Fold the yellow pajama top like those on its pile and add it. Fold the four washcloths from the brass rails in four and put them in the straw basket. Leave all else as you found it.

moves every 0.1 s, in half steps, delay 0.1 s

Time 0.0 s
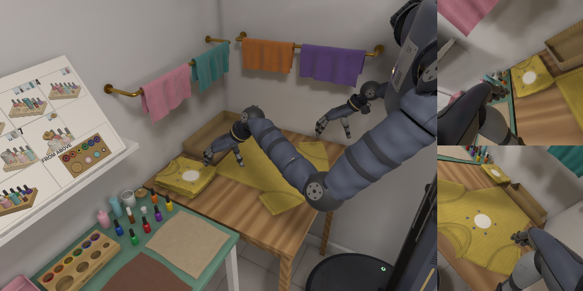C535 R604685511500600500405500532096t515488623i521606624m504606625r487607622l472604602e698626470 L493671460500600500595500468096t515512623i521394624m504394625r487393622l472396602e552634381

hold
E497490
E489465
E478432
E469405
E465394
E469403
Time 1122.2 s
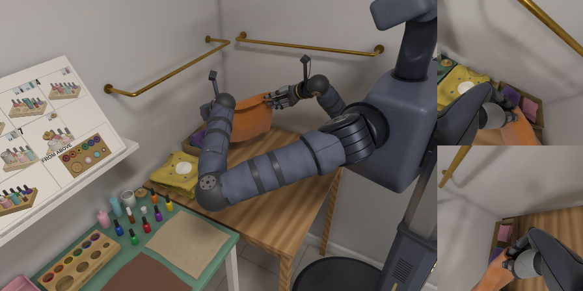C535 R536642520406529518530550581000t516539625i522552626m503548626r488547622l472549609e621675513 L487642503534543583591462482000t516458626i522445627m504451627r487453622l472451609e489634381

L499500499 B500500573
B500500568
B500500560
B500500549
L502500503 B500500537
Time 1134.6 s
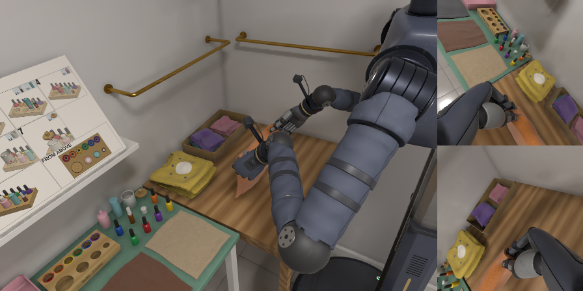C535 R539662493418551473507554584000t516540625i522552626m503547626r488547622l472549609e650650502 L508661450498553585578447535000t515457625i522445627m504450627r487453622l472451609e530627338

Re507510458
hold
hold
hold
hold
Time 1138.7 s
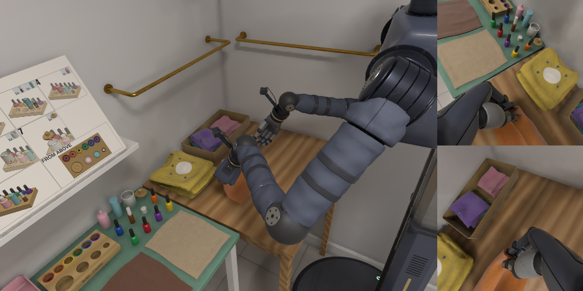C535 R521684509430563466517560578000t515540625i522552626m503547626r488547622l472549609e631652503 L492684465506563577566439545000t515457625i522445627m504450627r487453622l472451609e527635360

R486524511496500493500 L484522508494498494500
R491514508497500495500 L489514505
R496508505 L494508502499500498500e492494505
hold
R501500502
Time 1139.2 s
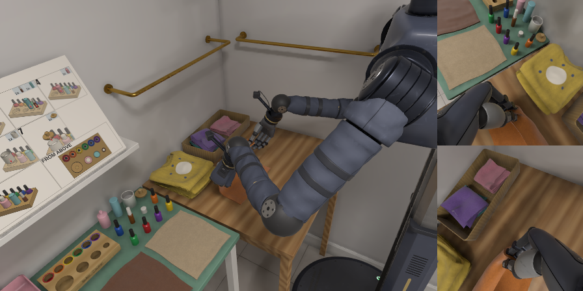C535 R518689511433565464520562576000t515540625i522552626m503547626r488547622l472549609e626651503 L489688467508565576563438547000t515457625i522445627m504450627r487453622l472451609e525636366

hold
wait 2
R496502505499500498500 L494502502497500499500
R491508508500500496500 L487508506496500498500
R487512513498502494500 L483514511495500496500
R487518513497502492500 L483518511494500494500
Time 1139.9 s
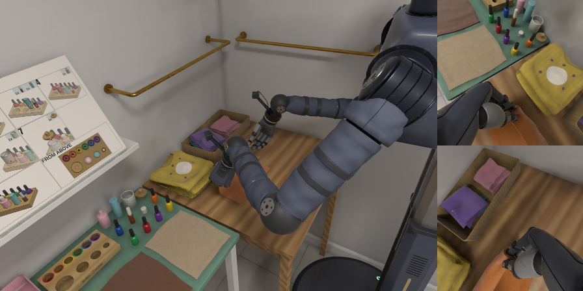C535 R518689511433565464520562576000t515540625i522552626m503547626r488547622l472549609e624651504 L488689467508566575563438547000t515457625i522445627m504450627r487453622l472451609e524635367

R489522512496500490500 L488522510494498494500
R492526510496500490500 L491526508492498495500
R500530507496502490500 L498530504491498494500
R503532505495502489500 L503532501490498492500
R508530502497502488500 L506530498490500492500
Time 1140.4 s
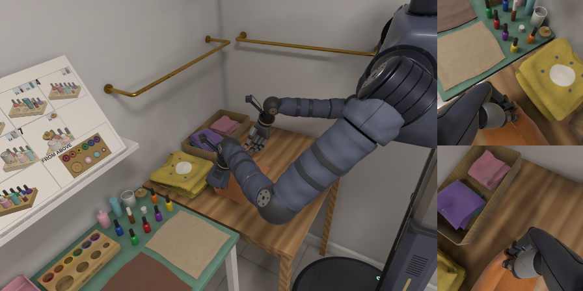C535 R515695514438569463525562574000t515540625i522552626m503547626r488547622l472549609e618650504 L485695470511569571559438551000t515457625i522445627m504450627r487453622l472451609e524636375

R512526497498502489500 L510526496491500494500
R519522493498502489500e504500502 L515520490490498495500
R526520488500500488500 L524518485491498496500
R529516486501500490500 L527516483491498496500
R530514484500502493500 L526514481491498496500
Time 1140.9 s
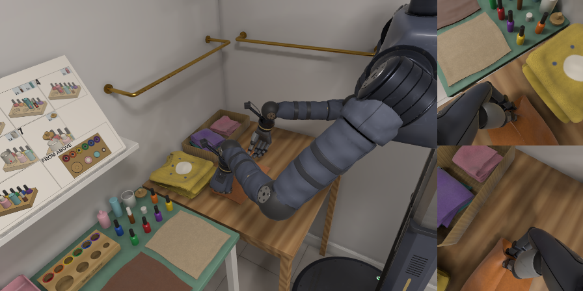C535 R518702513444574462533562572000t515540625i522552626m503547626r488547622l472549609e617650503 L488702469515574566555439557000t515457625i522445627m504450627r487453622l472451609e525637378

R528514485499502491500 L526512481493500497500
R526512486499500491500 L523514481493500497500e502500489
R525512484500500493500 L523514481493498497500e501500490
R528514485500502493500 L524512482493498497500
R528516485 L526514481494500499500
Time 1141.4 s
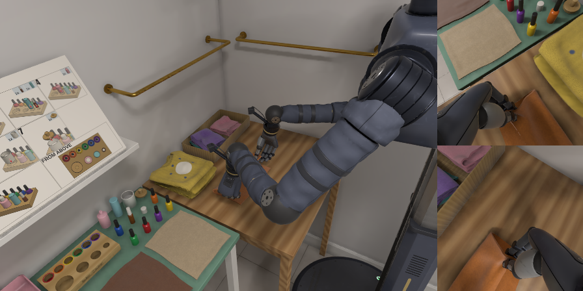C535 R526706508450578462538559572000t515540625i522552626m503547626r488547622l472549609e621651501 L496706464516578561552441562000t515457625i522445627m504450627r487453622l472451609e527638376

R528514485500500496500 L523514481494500499500
R526514486500500496500 L522514482496500498500
R521512489500500496500 L518512484496500498500
R518512491 L515512486
R513508494501500497500 L511508491
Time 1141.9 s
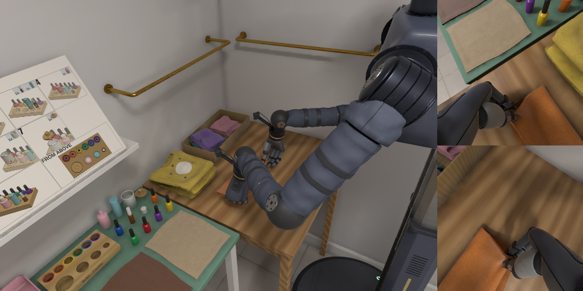C535 R532710504452579462540558571000t515540625i522552626m503547626r488547622l472549609e625652499 L502710460518580558551442564000t515457625i522445627m504450627r487453622l472451609e529640373

R509504499
hold
L498500497
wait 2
R503500501t506542475m502488493 Lt507455474
R504500500t504529485i497484492m501497496r499507501l498506502 L500500496t504468484i497520491m501507494r500495501l499495501
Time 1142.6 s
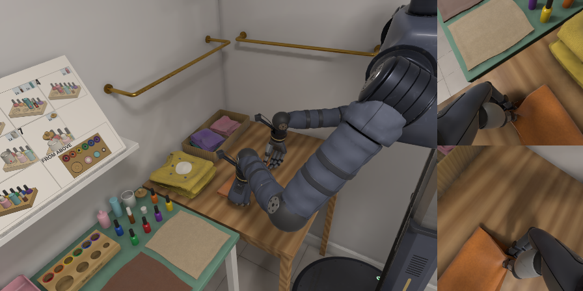C535 R534711503454580462541557571000t515540625i522552626m503547626r488547622l472549609e626653498 L504711459518580557551442564000t515457625i522445627m504450627r487453622l472451609e530640372

R506500498t501502497i499507500m500516501r499517501l498516502 L501500494t502496496i498501498m500490500r500489500l498488501
Rt499481500i499519500m500528502r499528502l500523501 L501500494t500517500i499488499m500480501r499481500l499482500
Rt499476501i497522499m501521500r501519500l502521499 Lt501520499i500484499m501484499r501486500l501483499
R502500499t500478501i498518499m501513498r501509498 L502498499t500519500i500486499m501489498r501490500
Rt500491500i499507499r500504498 Lt500507499i500496499m500497498r501495500l501495500
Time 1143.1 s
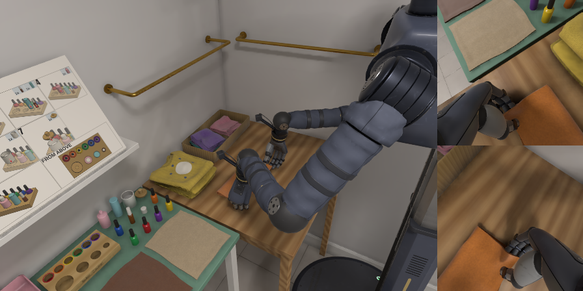C535 R535711503454580462541557571029t515526624i522569626m504571627r487572623l471572610e627653498 L505711458518580557551443564020t515469625i521435626m504433627r487436622l471433610e530640372

Rt500499500i500501500m500504499 Lt500501500
Ri500499500m500503500r500502500
hold
R502500503m500503501 L498500497
R505500508 L495500492
R510500512 L491500486
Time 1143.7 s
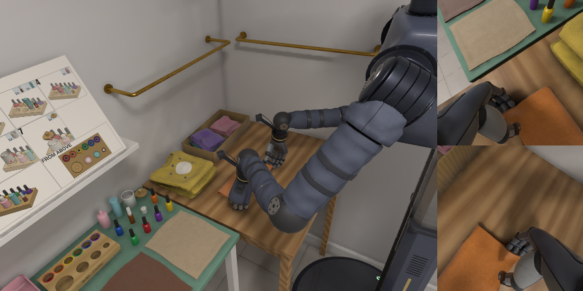C535 R535711503454580462541557571042t515518625i521576625m504575624r487576621l472577610e627653498 L505711458518580557551443564030t515476624i521430625m504430625r488431622l472428610e530640371

R512500516e512496516 L489498486
R514498522m499502501 L487498482
R515498524 L484498479
R517500523 L485500476
R515500524 L485498476
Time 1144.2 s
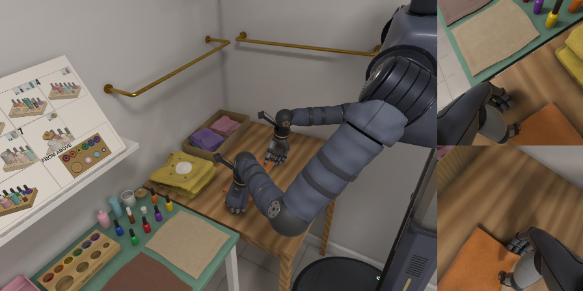C535 R538711508454580462541557571043t515518625i521576625m504576625r487576621l472577610e630652502 L501711453518580557551443564030t515476624i521430625m504430625r488431622l472428610e529639368

R514498522 L486498478
R512498519 L487498482
R510500515 L490500488
R506500510m501500500 L492500491e493492493
R503500505 L496500493
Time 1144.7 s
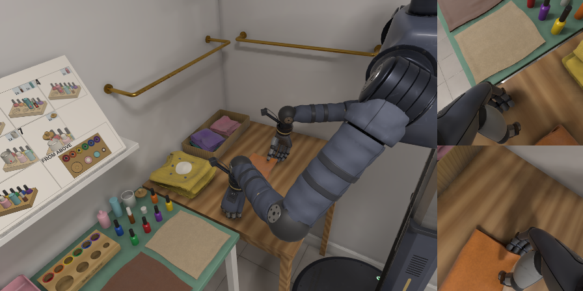C535 R541711513454580462541557571043t515518625i521576625m503577625r487576621l472577610e633651504 L498710448518580557551443564030t515476624i521430625m504430625r488431622l472428610e529638364

hold
hold
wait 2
Rm500499500
L501502502
hold
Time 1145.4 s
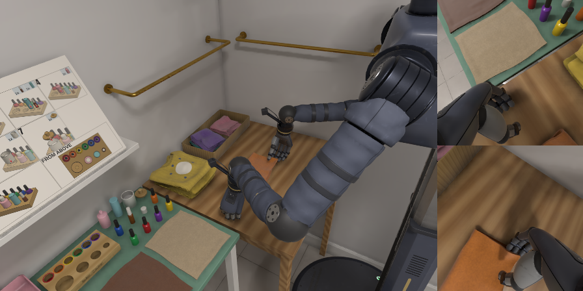C535 R542711514454580462541557571042t515518625i521576625m504575625r487576621l472577610e634651504 L497710447518580557551443564030t515476624i521430625m504430625r488431622l472428610e528637363

hold
hold
R504496502502500499500 L501490497
R506494506 L498478494
R507492512503498498500 L493466488
R507490515506498494500 L490456488
